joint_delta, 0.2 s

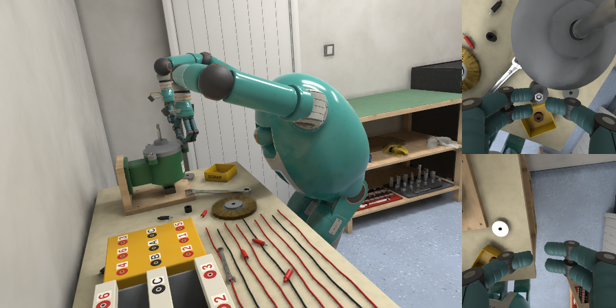R joints 152 84 -108 108 118 -89 141, 462 -260 1014, -1 0 -100, -4 -100 0, 13, tips 0 -16 130, 12 14 131, -12 14 131. L joints 134 47 -78 103 -74 90 20, 454 5 989, 10 0 -99, 40 -91 4, 14, tips 0 16 130, 12 -15 130, -12 -15 131. Torso joints 377. Base. Camera 578 1176 1282, -23 -93 -29, -96 27 -12

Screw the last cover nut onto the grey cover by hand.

R500500500500500500500501t500501499i500500500m500499500 L516499479495510485782501t500500500i500500500m500499500
